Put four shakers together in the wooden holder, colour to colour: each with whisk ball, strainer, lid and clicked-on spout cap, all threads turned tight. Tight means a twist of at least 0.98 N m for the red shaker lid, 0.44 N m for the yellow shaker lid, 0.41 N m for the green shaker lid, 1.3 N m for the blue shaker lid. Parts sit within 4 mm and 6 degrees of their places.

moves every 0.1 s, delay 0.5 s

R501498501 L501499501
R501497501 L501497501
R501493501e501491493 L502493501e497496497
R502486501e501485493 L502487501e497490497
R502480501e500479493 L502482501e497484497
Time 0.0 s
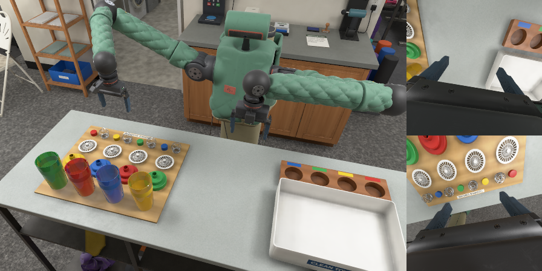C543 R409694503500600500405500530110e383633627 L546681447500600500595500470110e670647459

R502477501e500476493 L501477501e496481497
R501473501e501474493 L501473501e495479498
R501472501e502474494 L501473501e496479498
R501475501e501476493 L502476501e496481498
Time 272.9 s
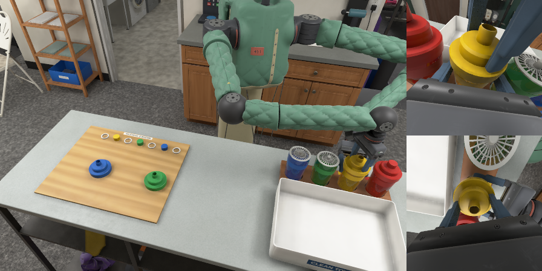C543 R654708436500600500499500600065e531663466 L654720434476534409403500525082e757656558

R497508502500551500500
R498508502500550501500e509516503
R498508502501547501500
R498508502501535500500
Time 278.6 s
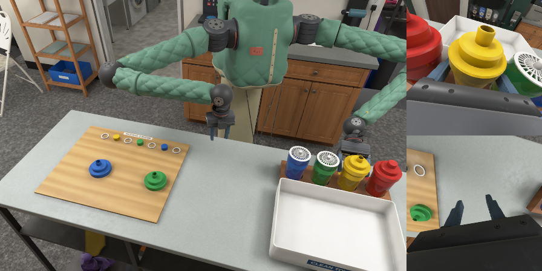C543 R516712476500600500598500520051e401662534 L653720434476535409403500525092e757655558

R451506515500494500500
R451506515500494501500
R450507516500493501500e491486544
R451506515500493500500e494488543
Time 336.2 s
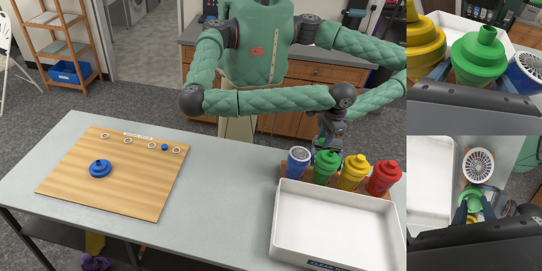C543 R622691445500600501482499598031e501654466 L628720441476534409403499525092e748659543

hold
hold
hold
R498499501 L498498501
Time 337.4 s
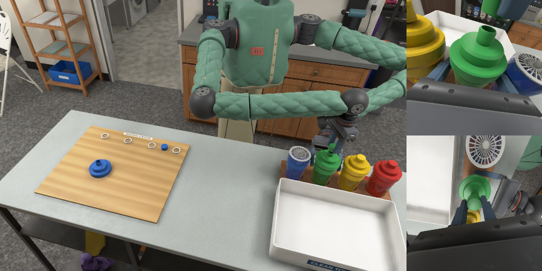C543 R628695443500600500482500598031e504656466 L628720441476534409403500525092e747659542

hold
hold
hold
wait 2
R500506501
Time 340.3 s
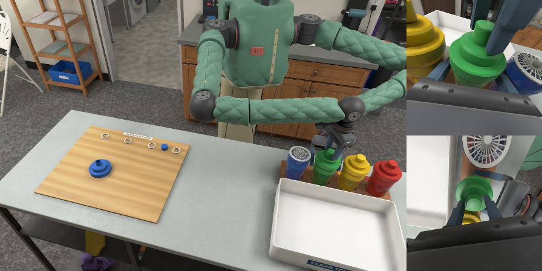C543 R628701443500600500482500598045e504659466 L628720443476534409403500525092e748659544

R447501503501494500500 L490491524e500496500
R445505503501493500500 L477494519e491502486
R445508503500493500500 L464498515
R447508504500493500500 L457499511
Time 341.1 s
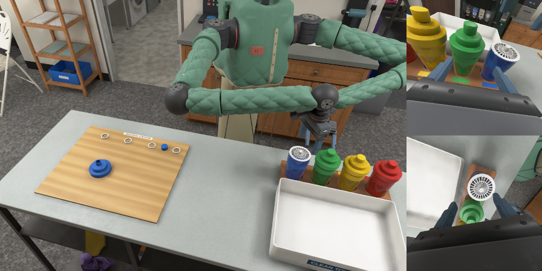C543 R598693445500600500471500596082e476656472 L622713463476534409403500525092e750657546

R446507505501493501500 L490507481e486502485
R448507504500493500500 L494507478
R448507504500493500500e460501529 L494507478
R447507505500493500500e463498530 L495507479
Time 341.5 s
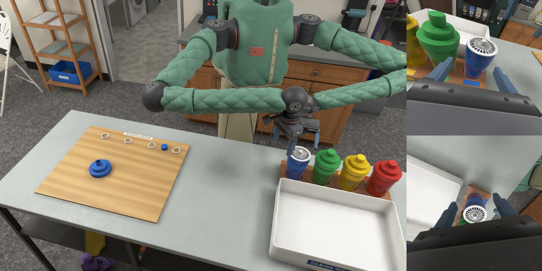C543 R575696447501600499461501592082e454659482 L607714463476534409403500525092e739662532

R447506504500493500500 L496505483
R447506505500493500500 L498504488
R448506505500493501500 L499502494
R447506505500493501500
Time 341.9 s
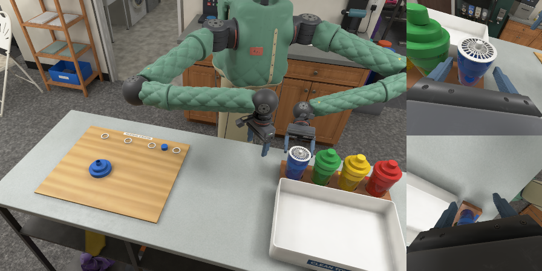C543 R551700449500600500451500587082e434659495 L603718454476534409403500525092e734662527

R449506504500493500500
R448506504500494500500
R447506504500494501500
R447507505500493501500
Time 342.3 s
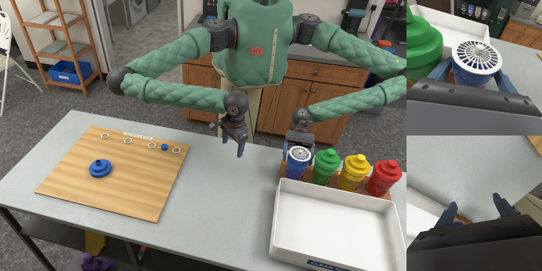C543 R527704450500600500442500581082e417659512 L601720448476534409403500525092e731664524

R447507505500493500500
R447506504500493500500
R448506504500493501500
R447506505500493501500
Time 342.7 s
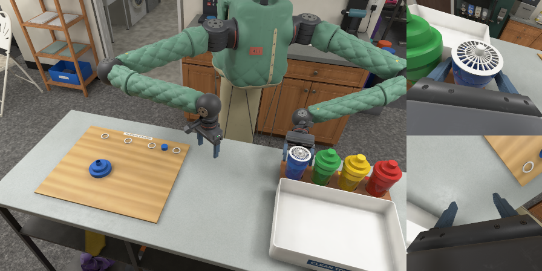C543 R503707452500600500434500575082e403658530 L601720448476534409403500525092e731664525

R449506504500493500500
R447506504500493500500
R447506505500493500500
R447506505500493501500
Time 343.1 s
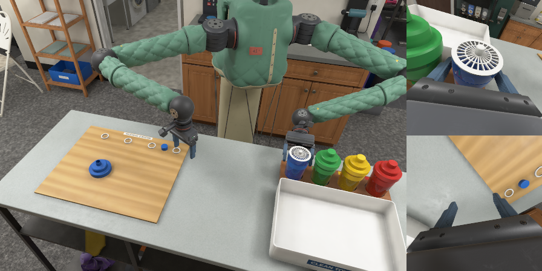C543 R479711453500600500426500567082e394656547 L601720448476534409403500525092e731664525

R447506505500493501500
R447506504499493500500
R447507504499493500500
R447506505500493501500
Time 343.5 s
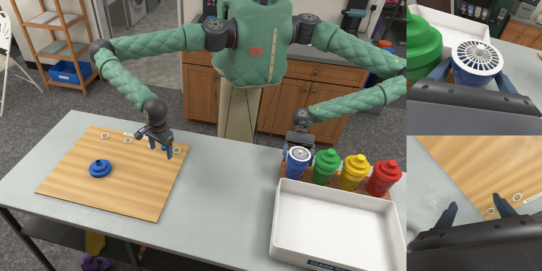C543 R456714455501600500419500559082e389653562 L601720448476534409403500525092e731664525

R448506505500494501500e497500511
R448506504500493500500e497501510
R447505504500493500500e498501506
R449505504500494501500e499500504
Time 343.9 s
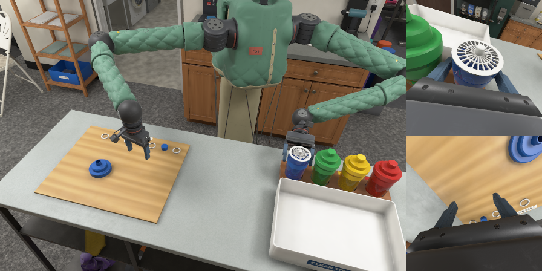C543 R432718456501600500413501549082e386649574 L601720448476534409403500525092e731664525

R456507504499495501500 L501499502
R463508504499495501500
R476508503
R487507502
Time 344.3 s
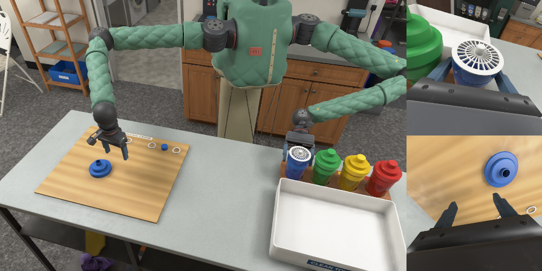C543 R409721458501600500408501540082e384648582 L601720448476534409403500525092e732664525

R495504501
R499500501500500500500
hold
hold
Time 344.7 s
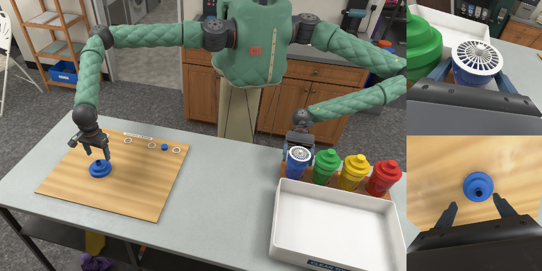C543 R393726459500600500406500534082e384647584 L601720448476534409403500525092e732664525

hold
hold
R502498502 L502499501
R503497502
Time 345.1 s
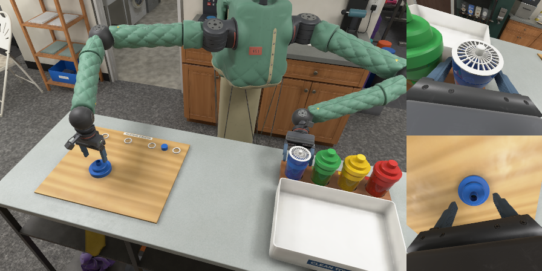C543 R391727459500600500406500534082e384647584 L601720448476534409403500525092e732664525

R503497501 L502499502
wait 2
R501507502
R501516502 L501498501
R501522501
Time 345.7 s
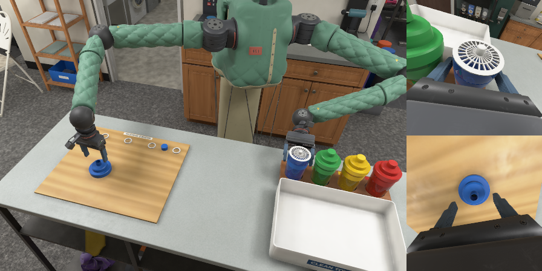C543 R392727459500600500406500534082e384647584 L602720448476534409403500525092e732664525

R501524501
R501520501
R500513502
R500505502
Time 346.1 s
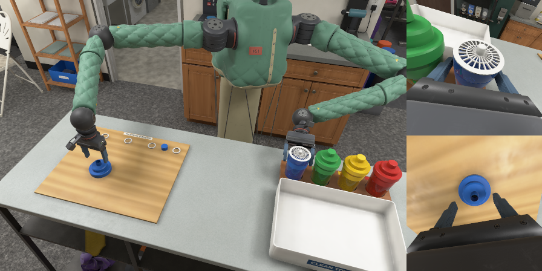C543 R392731460500600500406500534082e384648584 L602720448476534409403500525092e732664525

hold
hold
R501497501500500500460
R501498501500500500460
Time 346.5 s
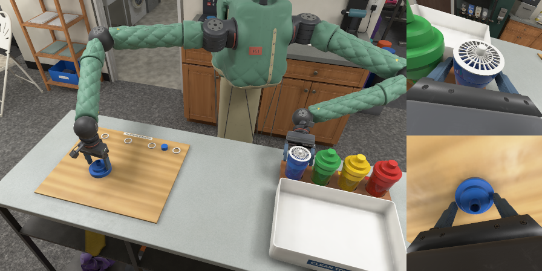C543 R392740459500600500406500534082e384648581 L602720448476534409403500525092e732664525

R501498501500500500460
R501498501500500500490
R501496501500500500490
R501488501500500500490
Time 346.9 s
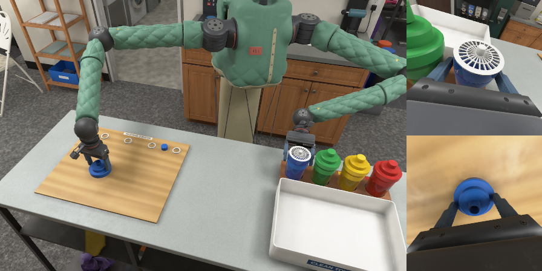C543 R392741460500600500406500534076e384648581 L602720448476534409403500525092e732664525

R503477501
R511464501
R520456501
R532457500500497500500
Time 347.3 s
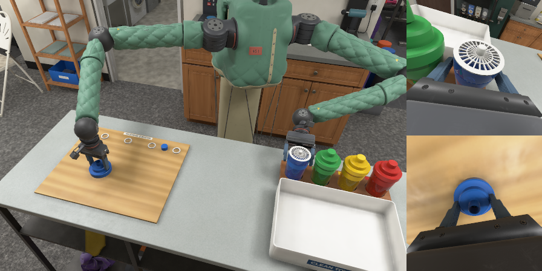C543 R392740459500600500406500534065e384648581 L602720448476534409403500525092e732664525

R541464499500495500500
R547472498500492500500
R550479499500490500500
R553485499500489500500
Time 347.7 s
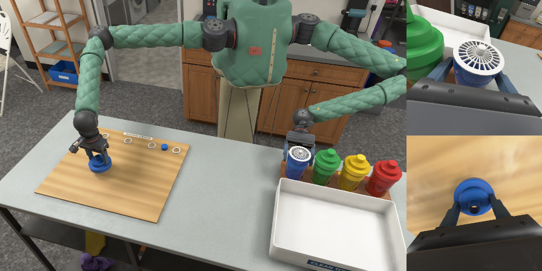C543 R396727459500600500406500534065e384647584 L602720448476534409403500525092e732664525

R554488499500489500500
R554490499500489499500
R554490499500489499500
R554491499500489500500
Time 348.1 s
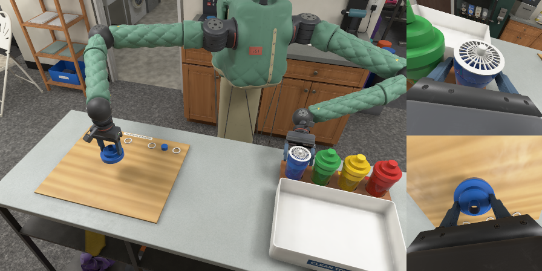C543 R416715458500600500403500523065e385647581 L602720448476534409403500525092e732664525

R554492499500489500500
R554492499500489500500
R554491499500489500500e511507462 Le497501497
R554491499500489499500e513505461
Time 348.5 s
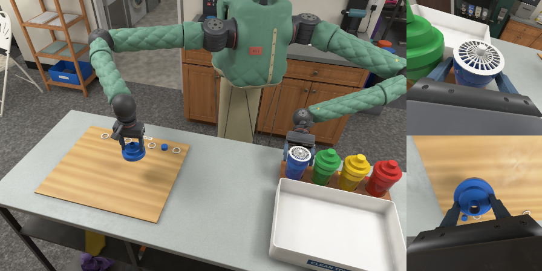C543 R439711457500600500400500506065e386649573 L602720448476534409403500525092e732664525

R557490499500489499500e516505457
R557491500500489500500
R553492499500489500500
R554492499500489500500
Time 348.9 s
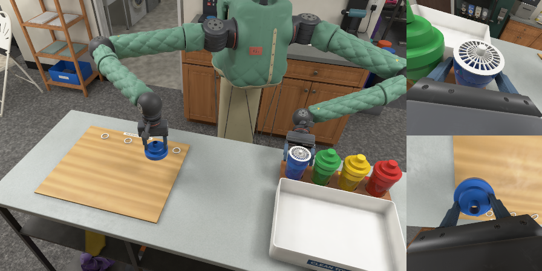C543 R462708456499600500401499490065e389653560 L602720448476534409403500525092e732664525

R554491499500489500500
R555491499500489500500
R555491499500489499500e530505454
R554491500500489500500e530501456
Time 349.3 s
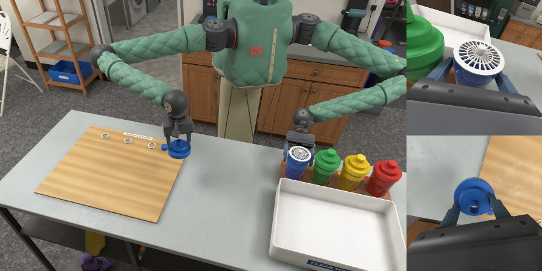C543 R486705455500600500404500473065e396655543 L602720448476534409403500525092e732664525

R554491500500489500500
R554492499500489500500
R554491499500489499500
R554491499500489499500
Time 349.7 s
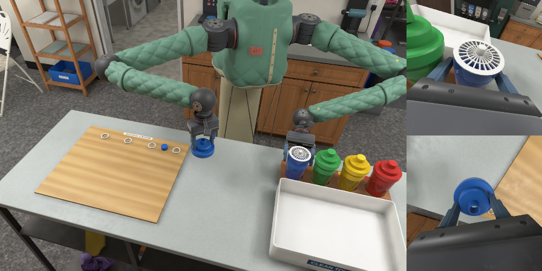C543 R510702454500600500410500457065e406657525 L602720448476534409403500525092e732663525

R554491499500489500500
R554492499500489500500
R555492500499489500500e546498464
R555491500499489500500
